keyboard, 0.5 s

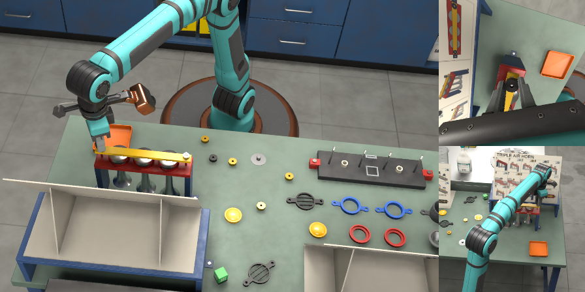R -258 1155 960, 0 100 0, -38 0 93, 24. Camera 1374, 4 77 64, 100 -5 0

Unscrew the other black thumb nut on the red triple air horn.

> q6 z15
